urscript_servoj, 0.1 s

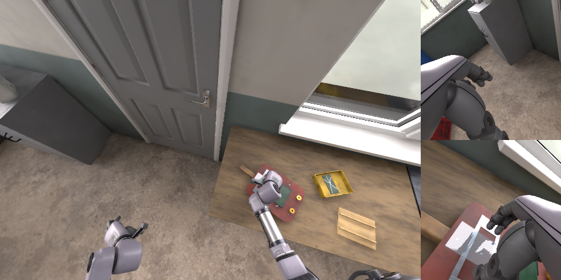R joints -18 2 89 -36 -54 72, 336 -363 63, 1 -1 -100, 58 -81 2, 62, tips 15 8 125, 24 85 125, 5 85 125, -11 40 66, -27 38 60. L joints -32 26 130 164 75 -107, 293 325 179, 13 2 -99, -61 -79 -9, 96, tips 15 12 123, 26 -105 124, 5 -106 125, -16 -106 122, -40 -102 103. Torso joints 659. Base. Head -15 63. Camera 221 -16 952, 44 -12 -89, -26 -97 0
servoj([-0.3083, 0.0325, 1.5609, -0.6343, -0.9411, 1.2634]) # right
rq_move(91) # right
set_thumb([0.015, 0.008, 0.125]) # right
set_index([0.024, 0.085, 0.125]) # right
set_middle([0.005, 0.085, 0.125]) # right
set_ring([-0.011, 0.040, 0.066]) # right
set_little([-0.027, 0.038, 0.060]) # right
servoj([-0.5529, 0.4521, 2.2621, 2.8599, 1.3160, -1.8642]) # left
rq_move(0) # left
set_thumb([0.015, 0.012, 0.123]) # left
set_index([0.026, -0.105, 0.124]) # left
set_middle([0.005, -0.106, 0.125]) # left
set_ring([-0.016, -0.106, 0.122]) # left
set_little([-0.040, -0.102, 0.103]) # left
set_torso([0.659])
set_base([0.000, 0.000, 0.0000])
set_head([-0.2606, 1.0986])

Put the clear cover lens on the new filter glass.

servoj([-0.2963, 0.0315, 1.5107, -0.6471, -0.9124, 1.2914]) # right
set_base([0.000, 0.000, 0.0004])
